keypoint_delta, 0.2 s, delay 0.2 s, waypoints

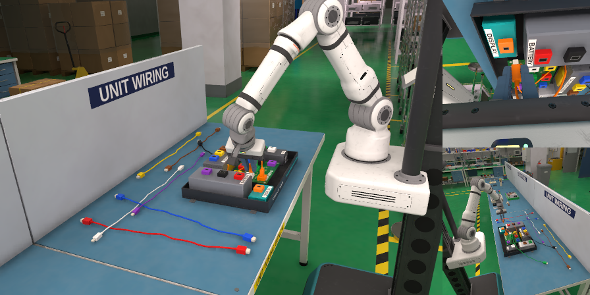R 74 500 1084, 17 87 46, -93 0 36, 13. Base. Camera 636, -1 37 93, 100 4 0

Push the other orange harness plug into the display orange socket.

R519546504499487521524487513
